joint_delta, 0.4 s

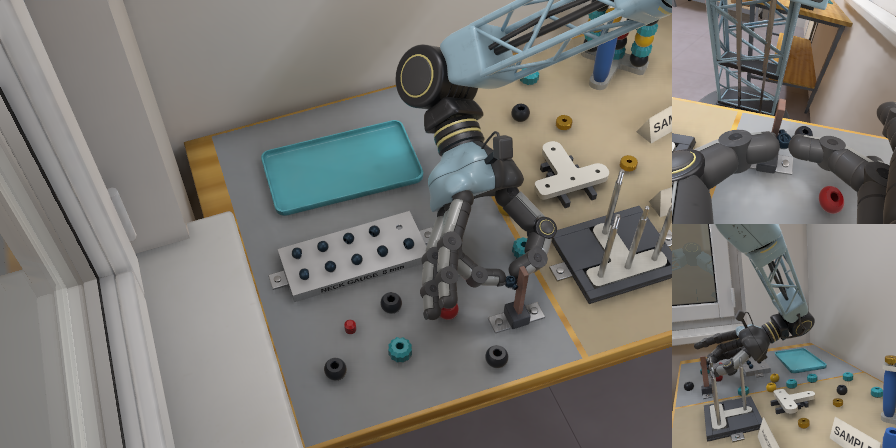R joints 12 69 46 90 -12 99 -61, 498 206 852, -92 -8 -39, -15 98 15, 8, tips 0 -16 158, 30 96 176, 0 14 160, -30 95 176. Torso joints 449. Base. Camera -47 462 1715, 62 -6 -78, -19 -98 -8

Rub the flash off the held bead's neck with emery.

R493518491488490492494492t500509495i500501500m500485492r500501499 B500500500
